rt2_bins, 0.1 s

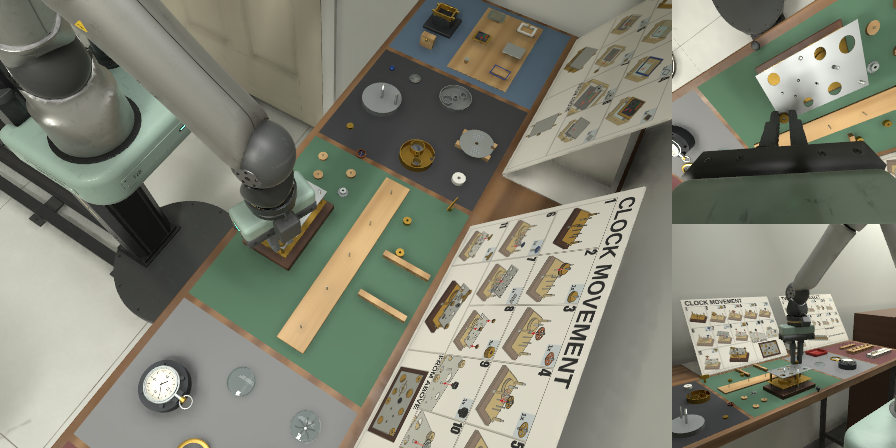R 462 -13 927, 0 -1 -100, 38 93 0, 13. Base. Camera 693 -234 1586, -23 39 -89, 85 53 1

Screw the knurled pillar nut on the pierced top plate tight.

0 128 128 128 129 127 83 255 128 128 128
